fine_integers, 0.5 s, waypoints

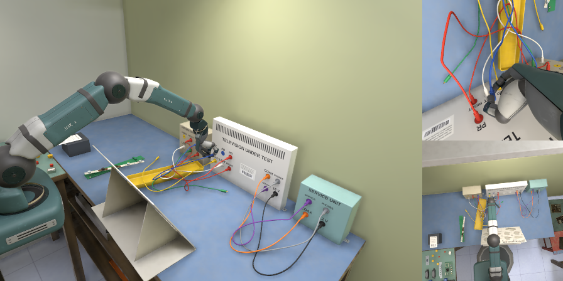R 777 -49 137, 56 -55 -62, -7 71 -70, 0, tips 17 35 107, 19 56 107, 7 45 63. Base. Camera 16 -795 720, 63 65 -43, 73 -68 5
77677,-4919,13711,-3846,24029,-9472,30,1740,3486,10655,1878,5565,10750,673,4468,6279,0,0,0

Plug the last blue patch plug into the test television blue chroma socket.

80146,-4864,12674,-3918,23982,-9489,0,1839,4136,10305,1970,5051,10514,674,4395,6335,-2,0,0
